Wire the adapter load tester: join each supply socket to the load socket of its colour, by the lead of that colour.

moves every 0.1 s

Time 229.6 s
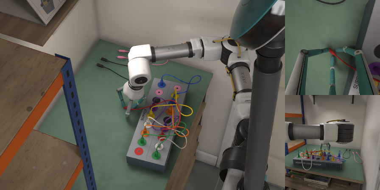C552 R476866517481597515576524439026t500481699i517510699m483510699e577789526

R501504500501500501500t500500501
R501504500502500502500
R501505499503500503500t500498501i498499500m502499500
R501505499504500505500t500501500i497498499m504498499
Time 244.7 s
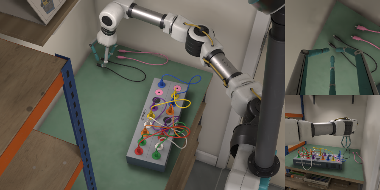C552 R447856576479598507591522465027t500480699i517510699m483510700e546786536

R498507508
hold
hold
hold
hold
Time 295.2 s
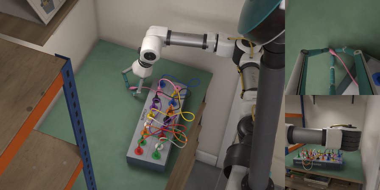C552 R481867544472595511589530466022t500481699i514508699m486508699e590794528

R498504500504500510500
R499503500504500511500
R500502500504500511500i497497499
R499501499504500510500t500503500i497497499m503499499
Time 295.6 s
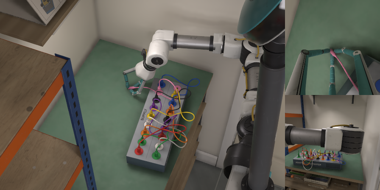C552 R480867545460590515584543467012t500485697i510506697m491505697e597793528

R500498499503500507500t500505500i495495499m506498499
R500493499502500505500t500506499i493495498m507497498
R500483499t500507498i490493497m509495497
R500475498t500507498m509494496
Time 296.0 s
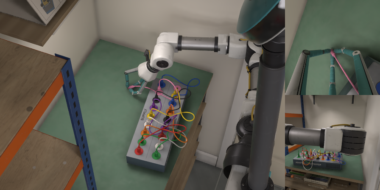C552 R479865545454587518581549469009t500487698i509506697m492505697e601792527

R501477498
hold
Rm509496497
hold
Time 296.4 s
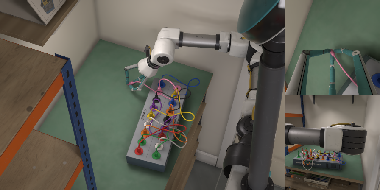C552 R479860545454587518581550469009t500487698i509505698m492504697e602791527

hold
R501485498t500513496i484490493m516492493
R501469499499501500500t500516494i480488490m520489490
R501446499492508498500t500516494i479487490m520489490
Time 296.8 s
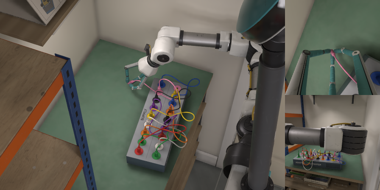C552 R479858545454587518581550469008t500488698i509505698m493504697e602790527

R503431499484516494500e479491504
R511426498476525490500m520488490e471489505
R523430496471532487500t500513496i479484490m521486490
R540448493470536484500t500510498i478482489m522484488
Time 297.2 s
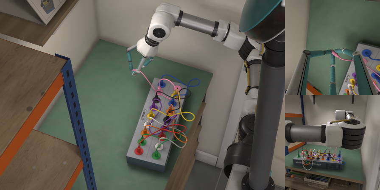C552 R484834544465593506573531439007t500491696i511507699m494504697e595787528

R553468490470538480500i474482486m521488489
R563486488472538478500t500512496i474485487m520491490
R567495487475539476500
R570503486478537475500t500513495i475487487m521493490
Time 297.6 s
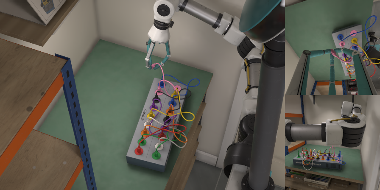C552 R505826540486598484539491408007t500489698i511505699m494502697e596785528

R568513486482533475500
R555528489487523482500
R539539492493513489500
R521541495m522493490
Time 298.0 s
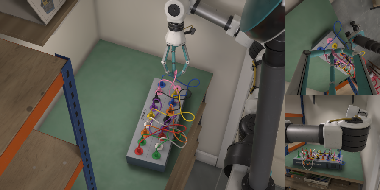C552 R526834535501595469504469405007t500489697i510506699m494503697e606786526

R509533496
R502520497t500512496m522494490
hold
R500501499t500516494i475486488m520489490
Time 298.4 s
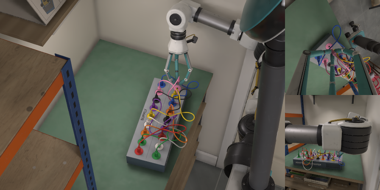C552 R528844534502595468502468405007t500490697i510506699m494503697e609786525

hold
hold
hold
hold
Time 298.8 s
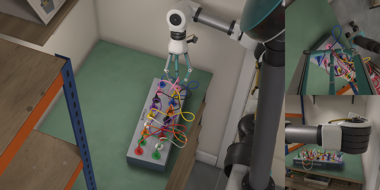C552 R528844534502595468502468405007t500490697i510507699m493502697e609786525

R500503501495500498500
R499508503490500497500
R498512504489500497500
R499512502493500498500
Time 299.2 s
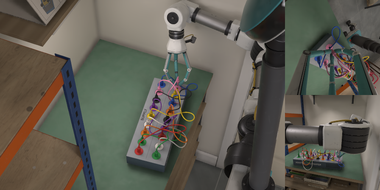C552 R528846535505592460501460408007t500490697i510507699m493502697e605788526

R500511500497500499500
R501510499
R501511499
R501510500
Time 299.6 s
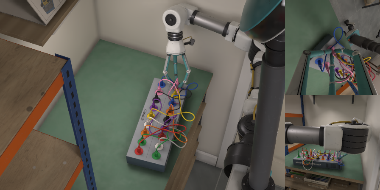C552 R528850535506590457501457410007t500490697i510507699m493502697e604789526

R501507499
hold
R501504499
hold
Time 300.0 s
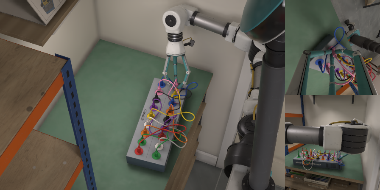C552 R528851535506590457501457410006t500492696i508509698m492503697e604789526

hold
R501501499t500509498i483486493m516493494
R501499499t500507498i486488494m513494495
R501498498503500500500t500503500i491490496m508497497
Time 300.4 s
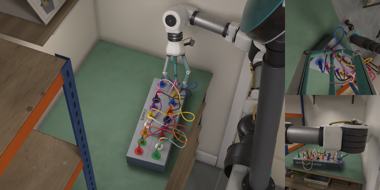C552 R528851536506590457501457410007t500491697i508509699m492503698e604789526

R502498497506500501500t500496501i500496499m499502500
R502497495512500502500t500491503i506500501m493506502
R503495493517500502500t500491502i507500501m493507502
R502490491524501503500t500492502i506501501m494505502
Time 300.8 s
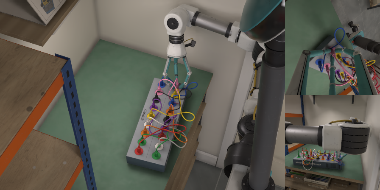C552 R528851535504595468502468405019t500485699i514508699m486508699e608787525

R502486491528501503500t500493501m498501500
R502482491524501503500t500496501i501501500
R501481492517500502500t500499500
R500486495509500502500t500502500
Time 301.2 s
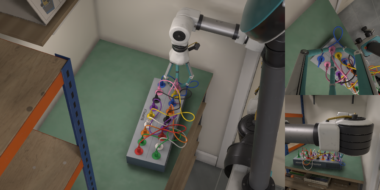C552 R528846535501600497501497400026t500479700i516509700m484509699e615784523

R500493498504500501500t500503500
R501497499
hold
hold
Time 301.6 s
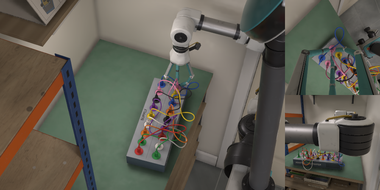C552 R528845535500600500501500400025t500481700i516509700m484509699e616784523

hold
hold
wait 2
R500498499t500505500i496498500m503498500
R500497500t500506499m504498500
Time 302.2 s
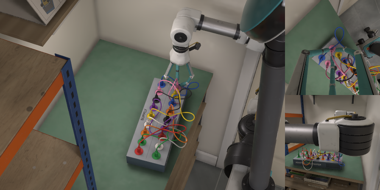C552 R528844535500600500501500400022t500483700i516509700m485509699e616784523

Rt500506499i496497500m504498500
Rt500505500i496497500m504498500
R500498499t500504500i495497500m504498500
Rt500504500i495498500m504498500
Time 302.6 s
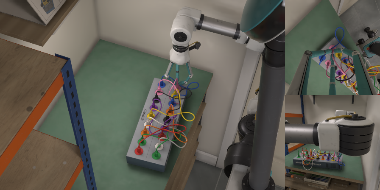C552 R528844535500600500501500400008t500491699i510505700m490506699e616784523

Rt500505500i495498500m504498500
Ri495497500m504498500
Rt500502499i496498498m503498499
Rt500508497i490494496m510494496
Rt500512495i485491493m515491493
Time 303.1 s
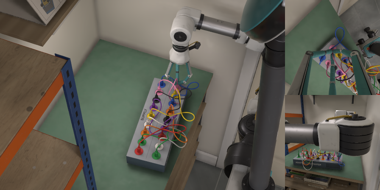C552 R528844535500600500501500400002t500494699i506504700m493504699e615784523

Rt500513495i484491493m516491493
R501501500
R502504501m515491494
R503507501
R503511500
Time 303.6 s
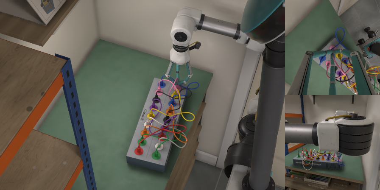C552 R528845536500600500501500400002t500494699i506504699m493505699e616784523

R502516500
R501519500
hold
R500514500
